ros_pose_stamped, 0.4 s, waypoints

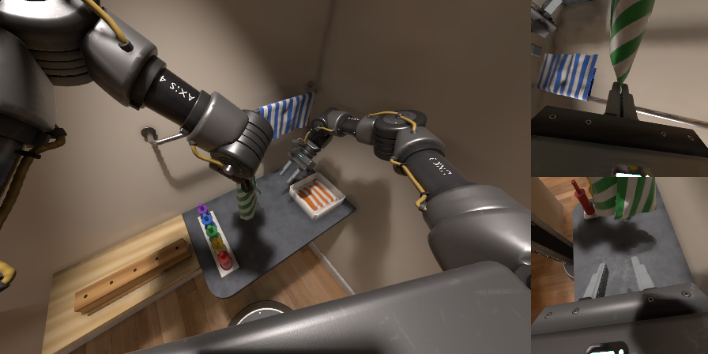R 593 -200 210, -25 66 -71, 94 35 0, 40. L 562 -21 417, 83 -8 -55, 10 100 0, 2. Base. Head -11 49. Camera 127 -16 772, 65 -13 -75, -20 -98 0
right_pose: {position: {x: 0.5925, y: -0.1999, z: 0.2096}, orientation: {x: -0.526, y: -0.760, z: -0.218, w: 0.313}}
right_gripper: {position: 0.0405}
left_pose: {position: {x: 0.5620, y: -0.0208, z: 0.4169}, orientation: {x: 0.042, y: 0.878, z: -0.023, w: 0.476}}
left_gripper: {position: 0.0019}
base: {forward: 0.0000, left: 0.0000, turn_left: 0.000}
head: {pan: -0.199, tilt: 0.851}

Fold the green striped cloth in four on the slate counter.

right_pose: {position: {x: 0.5870, y: -0.1961, z: 0.2094}, orientation: {x: -0.548, y: -0.744, z: -0.228, w: 0.307}}
right_gripper: {position: 0.0435}
left_pose: {position: {x: 0.5616, y: -0.0217, z: 0.4174}, orientation: {x: 0.039, y: 0.878, z: -0.020, w: 0.476}}
left_gripper: {position: 0.0004}
